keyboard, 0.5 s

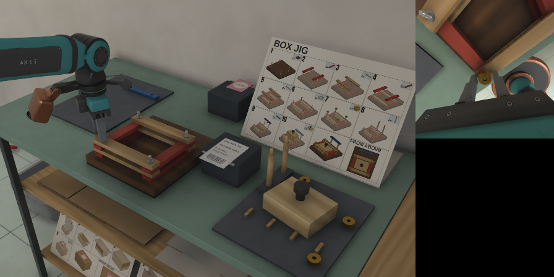R -289 632 1017, 0 100 0, 44 0 -90, 34. Base. Camera 730, 0 54 84, 100 1 0

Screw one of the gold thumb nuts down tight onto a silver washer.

> d1 x34
